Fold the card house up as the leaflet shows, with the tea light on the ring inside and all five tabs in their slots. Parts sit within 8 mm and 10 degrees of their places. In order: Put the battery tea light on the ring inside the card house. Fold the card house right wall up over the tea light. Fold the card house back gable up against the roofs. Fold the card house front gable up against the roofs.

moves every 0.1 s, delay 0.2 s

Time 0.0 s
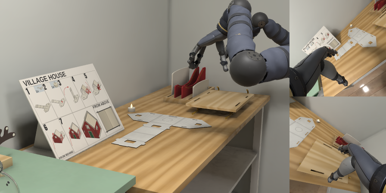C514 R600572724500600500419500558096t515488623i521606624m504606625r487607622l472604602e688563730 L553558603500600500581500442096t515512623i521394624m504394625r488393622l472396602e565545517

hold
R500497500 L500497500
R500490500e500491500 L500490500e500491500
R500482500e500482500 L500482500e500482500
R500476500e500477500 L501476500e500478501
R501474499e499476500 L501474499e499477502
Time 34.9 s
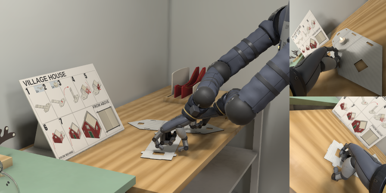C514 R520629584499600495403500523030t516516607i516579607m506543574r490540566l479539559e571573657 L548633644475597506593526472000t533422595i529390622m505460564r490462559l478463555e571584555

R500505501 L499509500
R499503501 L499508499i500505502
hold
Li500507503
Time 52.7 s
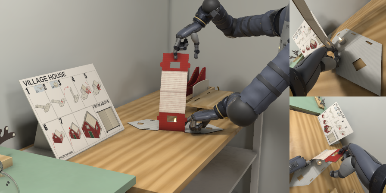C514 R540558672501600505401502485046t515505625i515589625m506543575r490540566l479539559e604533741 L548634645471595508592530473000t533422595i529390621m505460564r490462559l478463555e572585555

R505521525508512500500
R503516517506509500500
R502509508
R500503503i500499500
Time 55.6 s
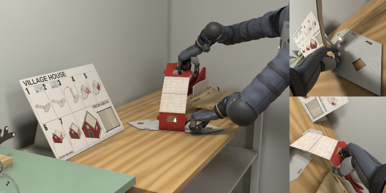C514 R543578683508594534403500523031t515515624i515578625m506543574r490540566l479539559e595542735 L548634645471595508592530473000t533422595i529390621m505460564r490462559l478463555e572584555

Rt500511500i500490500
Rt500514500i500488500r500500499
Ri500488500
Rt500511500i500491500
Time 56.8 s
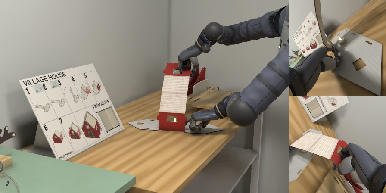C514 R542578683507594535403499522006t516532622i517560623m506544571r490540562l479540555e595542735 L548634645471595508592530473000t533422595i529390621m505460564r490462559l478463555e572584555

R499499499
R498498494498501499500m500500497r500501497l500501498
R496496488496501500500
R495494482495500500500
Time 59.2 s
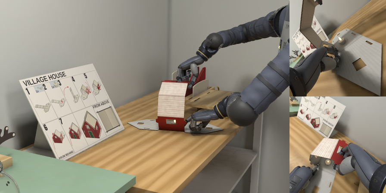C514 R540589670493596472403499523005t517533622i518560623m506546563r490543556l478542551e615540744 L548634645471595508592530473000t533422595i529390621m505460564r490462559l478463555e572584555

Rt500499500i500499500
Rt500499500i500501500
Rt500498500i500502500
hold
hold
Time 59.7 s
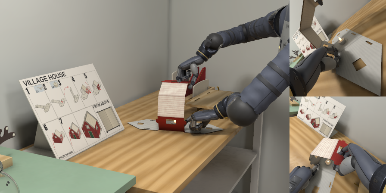C514 R540589670493596472403500523010t517529622i517563623m506545563r490543556l478542551e615540744 L548634645471595508592530473000t533422595i529390621m505460564r490462559l478463555e572584555

Rm500500501
hold
R499503501501500500500
R499506503502500499500i501500500
R500511505504500498500
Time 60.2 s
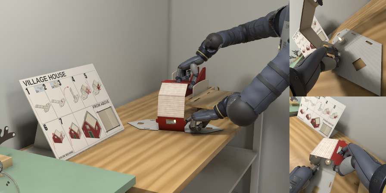C514 R540589670493596472403500523012t517528622i517564623m506545563r490543556l478542551e615540744 L548634645471595508592530473000t533422595i529390621m505460564r490462559l478463555e572584555

R501517506507500498500t500501499 Li499519505
R501521507509500498500i500499500
R501522507509500498500
R501523505509500498500m500501500
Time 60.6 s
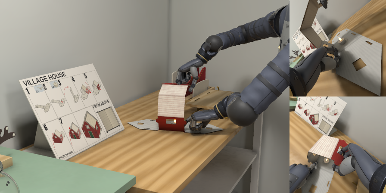C514 R540595672495598480403500523011t517529622i518564623m506545564r490543556l478542551e614542743 L548634645471595508592530473000t533422595i529390621m505460564r490462559l478463555e572584555

R501523504509500498500t500499501
R500523502509500498500
R499523501510500497500
R499520500509500498500 Li498519504
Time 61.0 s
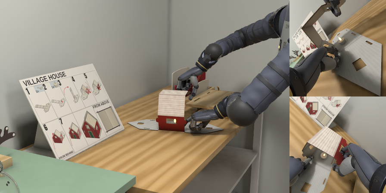C514 R541603675498600491403500523011t517529622i518563623m506546564r490543556l478542551e611546741 L548634645471595508592530473000t533422595i529390621m505460564r490462559l478463555e572584555

R500516500506500498500m500499499
R500510500504500499500
hold
hold
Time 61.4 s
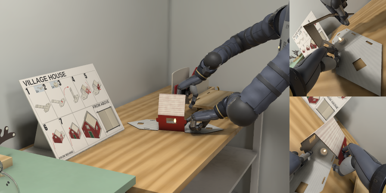C514 R541612676501600504403500523011t517528623i518563623m506546563r490543556l478542551e607552737 L548634645471595508592530473000t533422595i529390621m505460564r490462559l478463555e572584555

hold
Rt498500502i497503502m500498512r500497510l501497509
hold
Rt498501501r500498509
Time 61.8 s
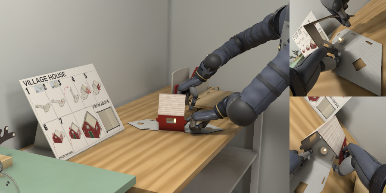C514 R541612676501600505403500523011t517528623i518563623m506545563r490543556l478542551e606552737 L548634645471595508592530473000t533422595i529390621m505460564r490462559l478463555e572584555

Rt499504500i499497500
Rt500504500i500495500 Li499518505
Rt501508498i501492498m500501500r500500499l500500499
Rt502519494i503481493m500500497r500500497l500500497
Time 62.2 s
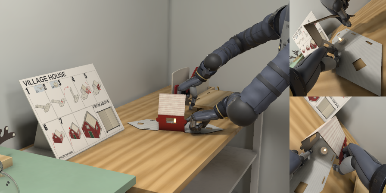C514 R541612676501600505403500523008t515530624i515565625m506543574r490540566l479539560e606552737 L548634645471595508592530473000t533422595i529390621m505460564r490462559l478463555e572584555

Rt503528488i505474488l501500497
Rt503524490i504479491m500500497r500500497
Rt503525489i503482492m500500497r500500497l501501497
Ri503482493m500500497
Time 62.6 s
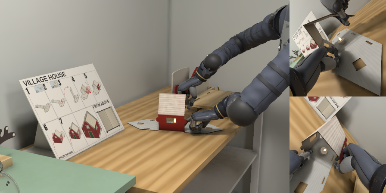C514 R541612676501600506403499523000t515538621i517554621m507544572r490540563l479539557e606552737 L548634645471595508592530473000t533422595i529390621m505460564r490462559l478463555e572584555

Rt504524489i502482492m500500497r500500497
Rt504518492i500486494m500500497r500500497l500500498
Rt504512496i499492497l500500498
Ri500491497m500500497r500501497l500500498
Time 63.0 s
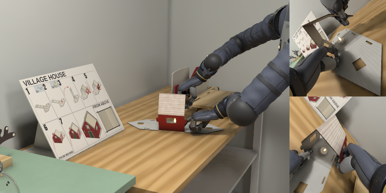C514 R541612676500600506403499523000t514541620i519552621m507544569r490540560l479540554e607552737 L548634645471595508592530473000t533422595i529390621m505460564r490462559l478463555e572584555

Rt505514495m499500497l500501498
R499502501498501499500t506519492i502487494
R499503501496501500500i502486494m499500497r499501499 L502509498499500496500
R499505502492501501500t506520491i502485493l500501499 L502509498500500495500i498519505
R500507503488500502500t505522490i501484492m500500497r499501499 L502509498500500495500
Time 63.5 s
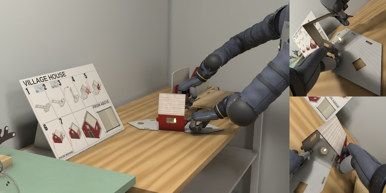C514 R541613676500600504403499522000t515540621i519552621m507545566r490541557l479541551e608552737 L548634645471595509592530473000t533422595i529390621m505460564r490462559l478463555e572585554

R500509504485500502500i501483492r500502499 L502509498500500495500
R500510504484501502500 L502510498501500496500
R500510504483501503500t506522490 L502510498501501496500
R499510503483500503500 L502509498500501495500
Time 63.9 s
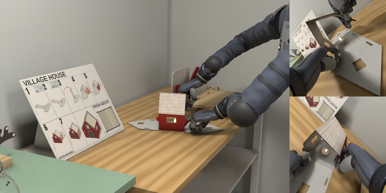C514 R541615676496599489402499522000t515541620i519552621m507546564r490542556l478542551e614550740 L548634645473596512592529475000t533422595i529390621m505460564r490462559l478463555e573585553

R499510502483500502500 L501509498500500495500
R499510501483501502500i502485493 L502509498499500496500e498499500
R499510501483501503500 L502509498i498520505
R499510500483500503500
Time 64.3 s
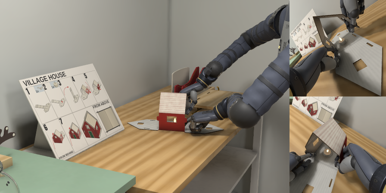C514 R541620676490592463403499522000t516541620i519552621m507546564r490543556l478542551e623547743 L548634645474595516592530476000t533422595i529390621m505460564r490462559l478463555e573585552

R499510499484500502500t507521491i502486494
R499510498484501502500t507520491i502487494
R499508499486501501500
R500506499490500501500t504517493i497485493
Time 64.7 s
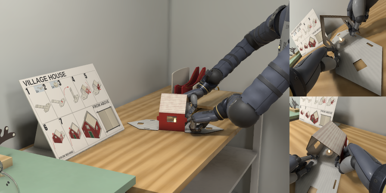C514 R541623675486582445403498522000t515541620i519552621m507545563r490543556l478542551e626549743 L548634645474595516592530476000t533422595i529390621m505460564r490462559l478463555e572585552

R499504499494500500500t508518492
Ri503486494
Rt510518492i502488495
R500501501t508516493
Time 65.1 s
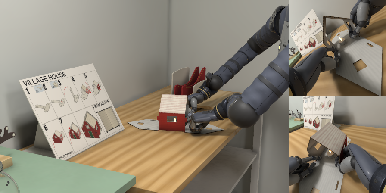C514 R540625674483572433403498522000t514542620i517552621m508545563r490543556l478542551e629554742 L548634645474595516592530476000t533422595i529390621m505460564r490462559l478463555e572585552

Rt505518492i497482491 Li497520504
R500500500t506512496i499490496 L502509498496500497500
R500499500t508513495 L502509498494500497500
R500497500i500489496 L502508498493500497500
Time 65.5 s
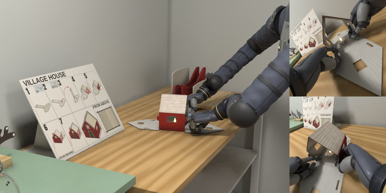C514 R541625674483572433403499523000t516543620i519552622m508545563r490543556l478542551e629553742 L548634645474595516592530476000t533422595i529390621m505460564r490462559l478463555e572585552

R500497501i499490496 L502508498492500497500
R500498500t508512496i499491497 L502508498493500497500
Rt508510496i499492497 Li498520505
hold
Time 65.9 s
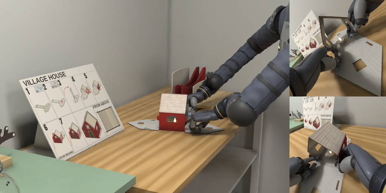C514 R541624674484572433403499523000t516542621i519553623m508545563r490543556l478542551e629552742 L548634645472596510592529474000t533422595i529391621m505460564r490462559l478463555e572584554

Rt507509497i499493498
Li498519505
R499501501500501498500t507508498i499494498
R500502501503501498500t507507498
R500503502505501497500t506507498i499494498
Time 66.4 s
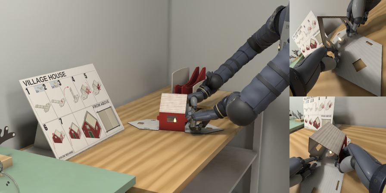C514 R541624674484572433403499522000t516542621i518555623m508545563r490543556l478542551e629552742 L548634645472596508592529474000t533422595i529391621m505460564r490462559l478463555e572584555

R500504502506501497500t506507498i499495498 Li498519505
R500504502504501497500
Rt506506498
R499501500500501498500t506507498 Li498518505
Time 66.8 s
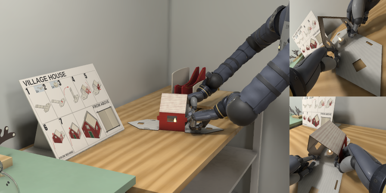C514 R541625675485578439403498522000t516541622i518554623m508545563r490543556l478542551e628551743 L548634645472596508592529474000t533422595i529391622m505460564r490462559l478463555e572584555

Rt506508497i499494498
Rt506509497i499493498 Li498518504
hold
R499501500498501499500t506509497 Li499518504
R499502500495501500500 L502510497498500496500
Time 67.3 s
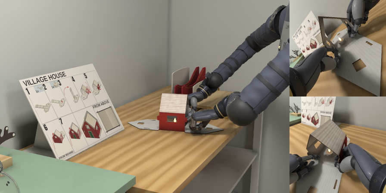C514 R541625675485578440402499522000t516541621i518554623m508545563r490543556l478542551e627551743 L548634645472596508592529474000t533422595i528391622m505460564r490462559l478463555e572584555

R499503499493501500500t506508498 L502510497499500496500
R499504499492501500500t506507498i499494498
R499503500493501500500t506506498i499495498
L502509498498501496500
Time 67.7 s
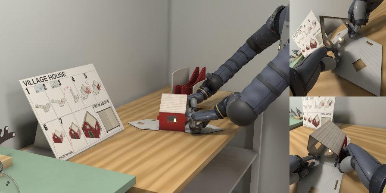C514 R541626674484573433402498522000t516541622i518554623m508545563r490543556l478542551e629554742 L548634645472595510592530474000t533422595i529390621m505460564r490462559l478463555e572584554

Rt505505498i499496498
Rt505507498i499495498 L502509498498500496500i498517504
Rt505509498i499494498
Rt505511496i499492497 L502510498498500496500
R499501500498501498500 L502510498499500496500
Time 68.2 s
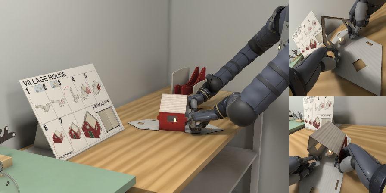C514 R541626674483571431402498522000t517541622i518554623m508545563r490543556l478542551e630555741 L548634645472595510592530474000t533422595i529390621m505460564r490462559l478463555e572585554

Rt506510496 L501509497500500495500
R499503500t506508497i499493497 L501509497501500495500
R499504500500501498500 Li499518505
R499504500
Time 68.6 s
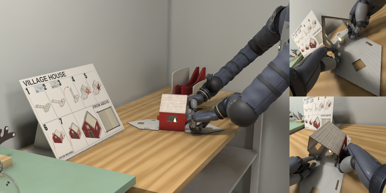C514 R541626674483570431403499522000t516541621i518554623m508545563r490543556l478542551e630555741 L548634645473595512592530474000t533422595i528390621m505460564r490462559l478463555e572585554

Rt507510497i500493498
R499502501t507512496i500492497
hold
R500502501
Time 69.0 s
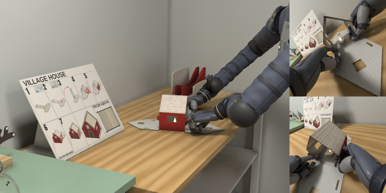C514 R541627674483571431403498522000t516541621i518553623m508545563r490543556l478542551e630556741 L548634645473595514592530475000t533422595i529390621m505460564r490462559l478463555e572585553

Rt507510497i499493498
Li498518505
hold
Rt504505498i500496498
Rt500501500i500499500m499500500 L501509498496501497500
R499501501499501499500t500499500i500501500m500500499 L501509498495501497500
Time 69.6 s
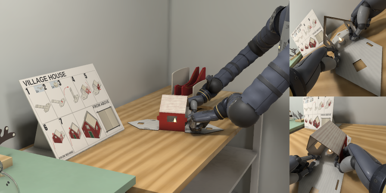C514 R541627674483571431402498522000t516541622i518554623m508545563r490543556l478542551e630556741 L548634645473595514592530475000t533422595i529390621m505460564r490462559l478463555e572585553

R499499500498500500500t500497500i499503500m501500500 L502509498495500497500i498518505
R500498500497500501500t501497500i499504500m501500500 L502509498495500497500
R500498500497500501500t501490501i499511501m499500502r500499502l500499501
R499499500497500500500t501476502i498525502m498499503r500496504l501498505 L501509498497500496500
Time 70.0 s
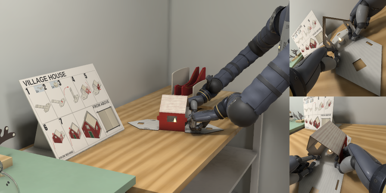C514 R541627674483569430402498522000t515538622i519555623m508545563r490543556l478542551e630556741 L548634645472595511592530474000t533422595i529390621m505460564r490462559l478463555e572585554

R499498501496500500500t500479502i497530501m498498506r500499505l500499504
R499498501496500501500i496528500m498498511r500499503l501498504
R499499501497500501500i495520499m499499511r500501505l500499504
R498500502497500500500m499501510l501499504
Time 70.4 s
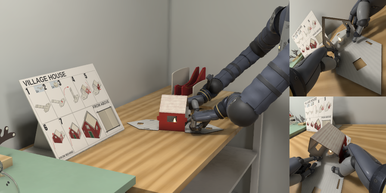C514 R541625674482565426402498522032t515516624i517583625m507543569r490541560l478540555e633557740 L548634645472595510592530474000t533422595i528390621m505460564r490462559l478463555e572585554

R498500502497500500500i496506499m499502507 Li498519504
R498500502498501500500i496502499r500500502
R498500501498501500500i497499499l500500501
R498500501i497497500r500499501 Li499518504
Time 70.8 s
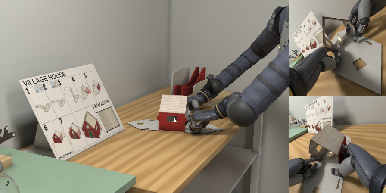C514 R541625674481562424402498522037t515515624i515591625m505543577r490541564l479539559e634558740 L548634645472595510592530474000t533422595i528390621m505460564r490462559l478463555e572585554

Ri497496500m500501503r500499501
Ri497495500
Ri497494500 Li499519505
Ri498494500m500501502
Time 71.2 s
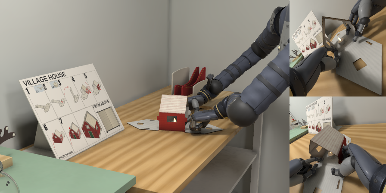C514 R541625674481561423402498522036t515515624i515588625m505543577r490540566l479539559e634558740 L548634645472595510592530474000t533422595i529390621m505460564r490462559l478463555e572585554

Ri498493500
Ri498493500m501501501 Li499518505
hold
R500500501498500500500i499494500m501501500
R501497502495500500500i499494500
R501495504495500500500m500501499 L502508498
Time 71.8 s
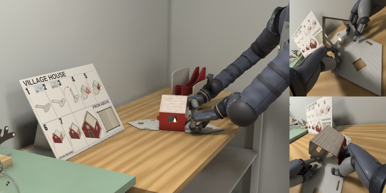C514 R541624674481561423402498522032t515515624i514581625m506543577r490540566l479539559e634558740 L548634645472595510592530474000t533422595i529390621m505460564r490462559l478463555e572585554

R500494506496501500500i500498500m500500498 L502507498
R500493508498501499500 L501507498
R501490510499500499500i501501500 L501506498
R502486515i501502500m500500499 L502506498i498517504
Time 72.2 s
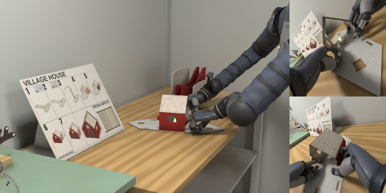C514 R541622676481556420403499523031t515515624i514577625m506544575r490540566l479539559e635557740 L548634645472596509592529474000t533422595i529391622m505460564r490462559l478463555e572585554

R503482519i501502500 L502505498
R503484517502500500500 L502504498
R502490510504501499500 L502504498
R500494506508501499500 L501504498i498514504
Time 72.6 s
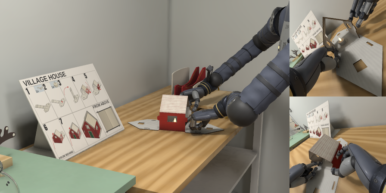C514 R542615683481556420403499522032t515515624i515579625m506544574r490540566l479539559e636549744 L548633645473596509592529473000t533422595i529393622m505460564r490462559l478463555e572584554

R498494506512502500500 L501503498i498513503
R498492508515502500500 Li498512503
R499492509516502499500 L502503498
R498491509515503500500e494480504 L501502498i499510502e497497501
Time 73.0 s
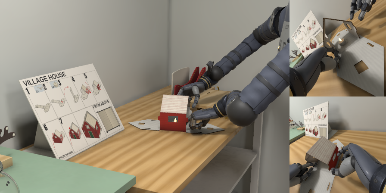C514 R542613686480567429403497525032t515515624i515579625m506544574r490540566l479539559e637542746 L548633645473596509592528473000t533422595i528396623m505460564r490462559l478463555e572584554

R498492508515503500500 L501501498i499509502
R498493509516502499500 L501497499
R500494508515502499500 L501493499i499506502
R500494507513502500500 L500493499i500500501
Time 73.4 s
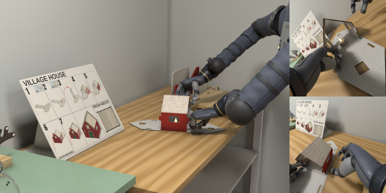C514 R541609692478584450404491527032t515515624i515579625m506544574r490540566l479539559e634533747 L548632645474596508592527473000t533422595i528400624m505460564r490462559l478463555e571583554

R499495505510502500500 Li501494499
R499497503505501499500 Li501489497
Li501490496
hold
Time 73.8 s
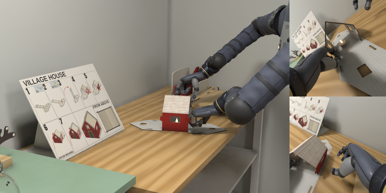C514 R541607695477590463405487528032t515515624i515579625m506544574r490540566l479539559e635532747 L548630645475597508593526473000t533422595i528399625m505460564r490462559l478463555e570583554

hold
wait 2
R500499499
hold
R500499499501500501500
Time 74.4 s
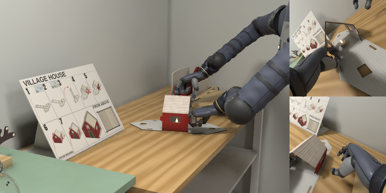C514 R541607695478590463405488528032t515515624i515579625m506544574r490540566l479539559e634532748 L548630645475597508593526473000t533422595i529390621m505460564r490462559l478463555e570583554

R500500500
R500500500500500500500
R500500500t499499500i500501500
R498500500501500499500t499497500i500503500 L501500502501497501500
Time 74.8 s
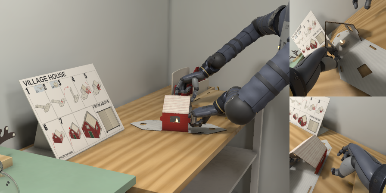C514 R541607695477590464405487528032t515515624i515579625m506544574r490540566l479539559e634532748 L548630645475597508593526473000t533422595i529390621m505460564r490462559l478463555e570583554

R495500500501500497500t500497500 L503502505502494502500
R488499499503499493500 L504504508503490503500
R482497499505499490500 L504505510503486504500
R478497498506498487500 L502506512505485505500
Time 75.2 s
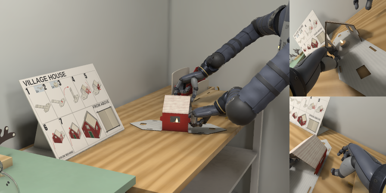C514 R540607695480592465404490528035t515512624i515582625m506544574r490540566l479539559e632534747 L549631646473596508594528479000t533422595i529390621m505460564r490462559l478463555e573585558

R476497497506498485500 L498507513506486506500
R475497497506498485500 L494507512506487507500
R475497497507498485500 L491506512506489506500
R474498496507498485500 L492504511504493505500
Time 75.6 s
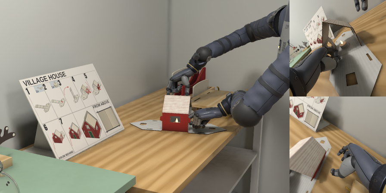C514 R532606694497596472403505525036t515512624i515582625m506544574r490540566l479539559e623539745 L549633651465593508594535499000t533422595i529390621m505460564r490462559l478463555e579589566

R472499495506499486500 L495502510502496503500
R470502493505500488500 L497501508501498501500
R468505491504502489500 L499500506
R465508488503503491500 L500500503
